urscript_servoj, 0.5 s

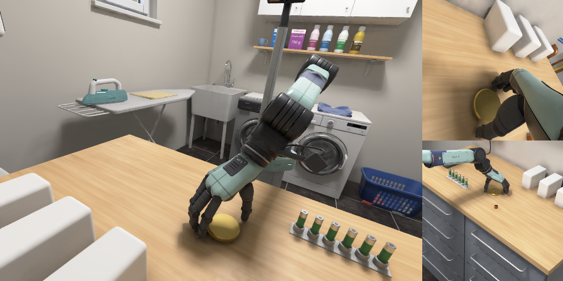R joints 29 55 -26 51 -3 49 43, 571 -537 17, 0 0 -100, 17 -99 0, 88, tips 15 -4 124, 21 98 126, 4 99 125, -12 99 122, -28 99 105. Camera 840 -681 313, -87 31 -38, 29 95 11
servoj([0.4980, 0.9520, -0.4531, 0.8865, -0.0580, 0.8472, 0.7495])
rq_move(22)
set_thumb([0.015, -0.004, 0.124])
set_index([0.021, 0.098, 0.126])
set_middle([0.004, 0.099, 0.125])
set_ring([-0.012, 0.099, 0.122])
set_little([-0.028, 0.099, 0.105])

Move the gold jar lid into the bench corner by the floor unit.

servoj([0.4978, 0.9559, -0.4533, 0.8877, -0.0576, 0.8431, 0.7514])
set_ring([-0.013, 0.099, 0.122])
set_little([-0.028, 0.099, 0.106])
